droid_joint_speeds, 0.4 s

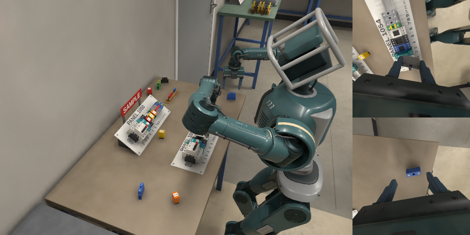R joints 99 91 -98 116 -90 91 -83, 344 -436 89, -1 -1 -100, -95 -30 1, 78. L joints 119 25 -106 114 -67 78 -36, 357 54 160, -1 1 -100, -87 49 1, 43. Torso joints 399. Base. Camera 137 962 915, 29 -74 -61, -93 -37 1

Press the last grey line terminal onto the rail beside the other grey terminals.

[-0.02, 0.04, -0.01, -0.03, -0.01, -0.03, -0.09, 0.29, -0.13, -0.88, -0.02, -0.85, 0.11, -0.07, 0.83, 0.71, 0.000, 0.000, 0.000, 0.000]
